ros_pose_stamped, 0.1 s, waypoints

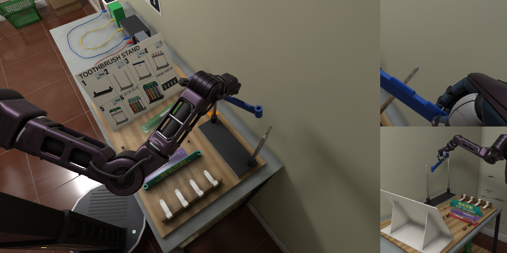R 209 -696 362, 14 -11 -98, 73 -66 18, 3, tips 13 31 104, 20 47 105, 5 46 105, -9 35 48, -18 34 44. Base. Camera -221 -584 893, 52 0 -86, -6 -100 -4
pose: {position: {x: 0.2092, y: -0.6959, z: 0.3621}, orientation: {x: 0.910, y: 0.405, z: 0.040, w: 0.081}}
gripper: {position: 0.0026}
thumb: {thumb_x: 0.0125, thumb_y: 0.0313, thumb_z: 0.1043}
index: {index_x: 0.0198, index_y: 0.0467, index_z: 0.1050}
middle: {middle_x: 0.0045, middle_y: 0.0463, middle_z: 0.1053}
ring: {ring_x: -0.0087, ring_y: 0.0348, ring_z: 0.0476}
little: {little_x: -0.0179, little_y: 0.0338, little_z: 0.0435}
base: {forward: 0.0000, left: 0.0000, turn_left: 0.000}

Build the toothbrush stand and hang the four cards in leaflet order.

pose: {position: {x: 0.1996, y: -0.7426, z: 0.3889}, orientation: {x: 0.953, y: 0.291, z: 0.088, w: 0.010}}
gripper: {position: 0.0000}
thumb: {thumb_x: 0.0156, thumb_y: 0.0520, thumb_z: 0.0949}
index: {index_x: 0.0179, index_y: 0.0371, index_z: 0.1009}
middle: {middle_x: 0.0045, middle_y: 0.0358, middle_z: 0.0997}
ring: {ring_x: -0.0084, ring_y: 0.0345, ring_z: 0.0480}
little: {little_x: -0.0175, little_y: 0.0338, little_z: 0.0436}
base: {forward: -0.0002, left: -0.0003, turn_left: 0.001}
